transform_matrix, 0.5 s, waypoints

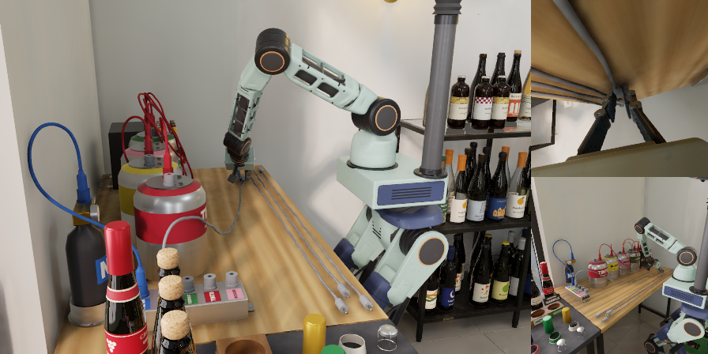R 345 -387 22, -20 -75 -63, 97 -26 0, 17. Base. Camera 671 1325 551, -22 -93 -29, -97 23 0
matrix: 0.162 0.967 -0.199 0.345 0.611 -0.256 -0.749 -0.387 -0.775 0.000 -0.632 0.022; gripper: 0.017
base: 0.000 0.000 0.000

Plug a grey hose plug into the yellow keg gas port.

matrix: 0.169 0.966 -0.195 0.348 0.616 -0.258 -0.744 -0.384 -0.769 0.005 -0.639 0.040; gripper: 0.000
